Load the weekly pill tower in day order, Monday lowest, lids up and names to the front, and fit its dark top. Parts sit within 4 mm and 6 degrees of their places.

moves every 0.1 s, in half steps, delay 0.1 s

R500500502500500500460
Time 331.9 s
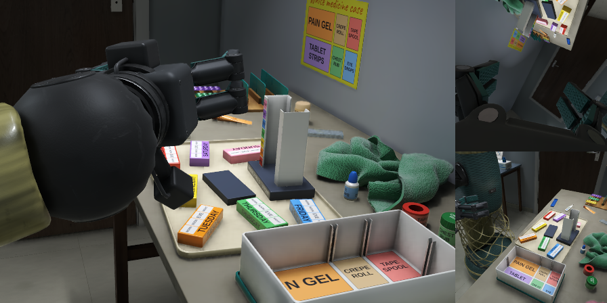C521 R489533381515508599402517514112e381544257

R497500508497500494460
R496502520492500483460
R492506537485498468460
R488508555476496455473
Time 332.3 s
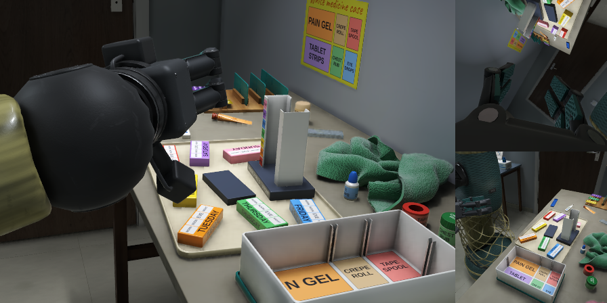C521 R488534386516513598407535510056e382543257

R487512567471494445500
R487512573468494438500
R484512575466490436500
R485512573466486438500
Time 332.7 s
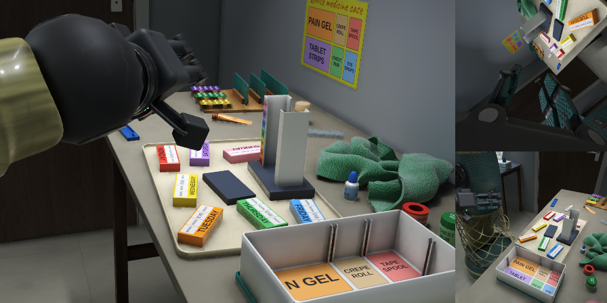C521 R485537402519528594432573492046e390533259

R487512573466484438500
R491512571466484438500
R497510572464480440500
R507506571464478442500
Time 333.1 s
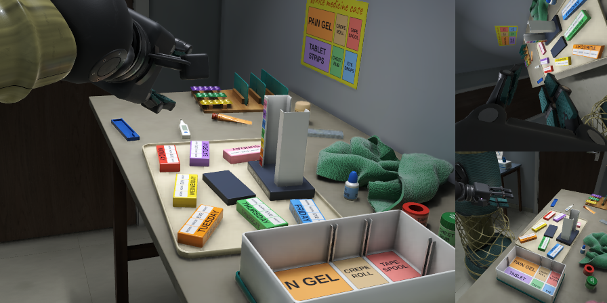C521 R484539417522543588474589463046e402517265

R513506574463476444500e573408552
R511506573463474446500e570404559
R507506575463472446500
R502504579463470446500
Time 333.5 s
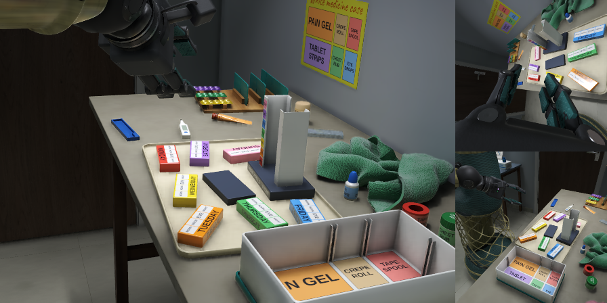C521 R486541433525556579520577439046e418496278

R496506582463468448500
R490508579461466450500e551390598
R484510579461464452500e546396605
R480512578460462454500e539400610
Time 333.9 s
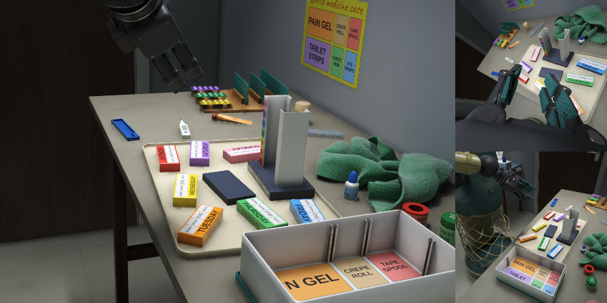C521 R484543449528566570557547432046e429472299

R474514578460460456500e533408616
R468516575460460458500e526416617
R463518569460458460500e520424617
R459520564458456462500e514432616
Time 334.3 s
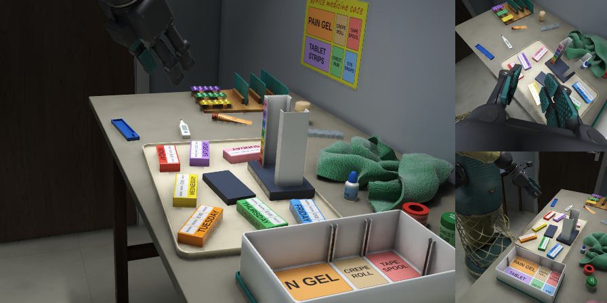C521 R477546465531576557585505447046e435453324

R461520564457454464500
R466520563457452466500
R472518563459452470500
R480514562461456472500e511470610
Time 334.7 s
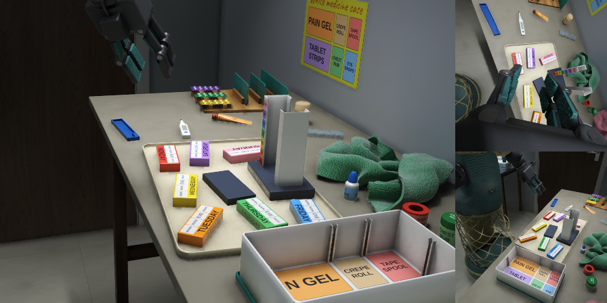C521 R470551478534584543594470484046e437441350

R489508553468462479500e511482590
R492506537477472486500e508488563
R496502522487484493500e505494535
Re503500514
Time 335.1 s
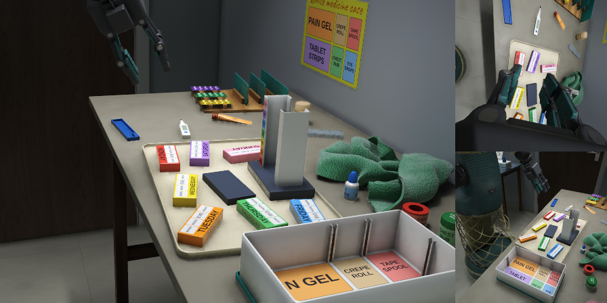C521 R468553487536587534590458511046e439438365

hold
hold
R502502502498500502500
R509516511489500511500
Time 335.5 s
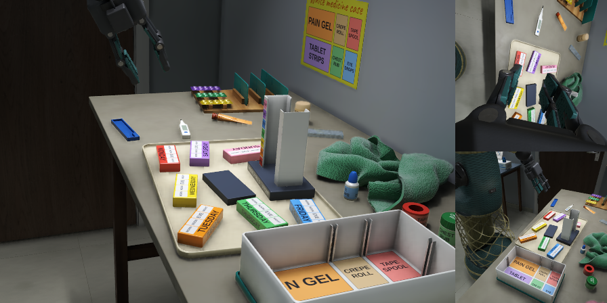C521 R468553488536587534590459512046e439439365

R520536522480500522500
R533564533466502535500e594574568
R538584540460500542500
R530598537466500539500
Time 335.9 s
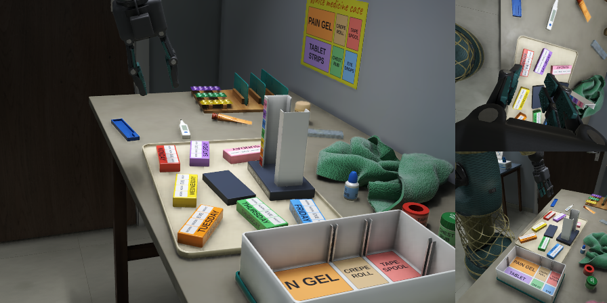C521 R474565494514598513597484518046e457453379

R519600526475500528500e570582581
R509596513486500515500e549564557
R504590504495500506500e530546539
R502568500e518528524
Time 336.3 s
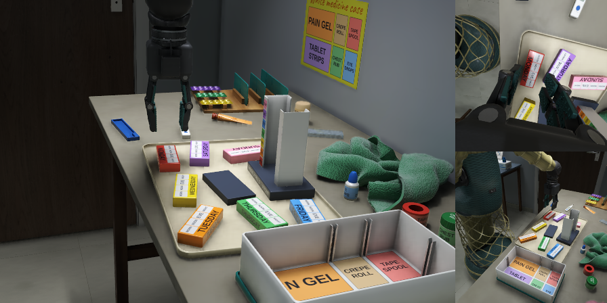C521 R477588498499600500598501519046e468467393

R500542500500500498500e511516513
R498520498
hold
hold
